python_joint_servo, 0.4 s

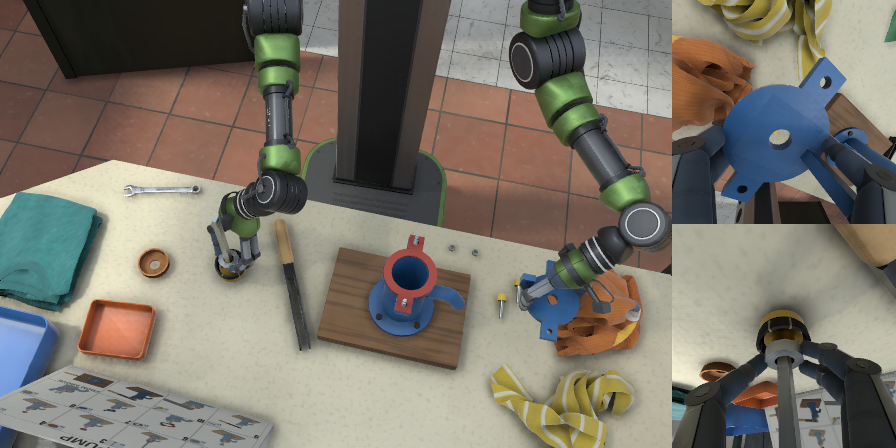R joints -13 7 68 -45 -88 -30, 531 -242 57, 42 -21 -88, 48 88 2, 32, tips 0 -25 145, 12 25 146, -12 23 146. L joints 31 15 76 52 -91 89, 550 370 161, 12 -17 -98, 48 -85 20, 66, tips 0 43 143, 12 -41 145, -12 -39 145. Torso joints 831. Camera 1038 64 1277, -45 -8 -89, -18 98 1
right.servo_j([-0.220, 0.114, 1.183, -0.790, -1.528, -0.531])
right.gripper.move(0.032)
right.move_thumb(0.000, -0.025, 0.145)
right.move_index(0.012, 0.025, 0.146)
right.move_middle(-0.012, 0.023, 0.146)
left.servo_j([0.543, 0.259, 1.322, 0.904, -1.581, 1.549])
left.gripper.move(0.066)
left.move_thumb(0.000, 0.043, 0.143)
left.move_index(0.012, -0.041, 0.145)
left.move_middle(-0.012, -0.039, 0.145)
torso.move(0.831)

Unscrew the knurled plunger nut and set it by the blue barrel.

right.servo_j([0.005, -0.101, 1.419, -0.716, -0.737, -1.405])
right.gripper.move(0.017)
right.move_thumb(0.000, -0.012, 0.141)
right.move_index(0.012, 0.015, 0.143)
right.move_middle(-0.012, 0.015, 0.143)
left.servo_j([0.542, 0.260, 1.326, 0.904, -1.583, 1.553])
left.gripper.move(0.051)
left.move_thumb(0.000, 0.014, 0.136)
left.move_index(0.012, -0.021, 0.143)
left.move_middle(-0.012, -0.023, 0.143)
